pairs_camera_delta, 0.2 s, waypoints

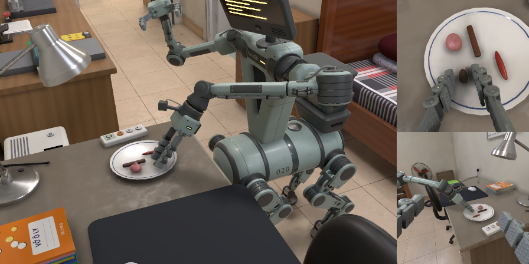R -132 -386 1481, 7 58 -81, -93 34 16, 116. L -115 76 1252, -56 79 25, -32 -48 81, 31. Camera 751, -4 -85 -53

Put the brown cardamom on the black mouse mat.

R: position x=+0 y=+0 z=+0 | L: position x=+0 y=+1 z=+0 rotation rx=+0.1 ry=+0.0 rz=-0.1 grip=-17
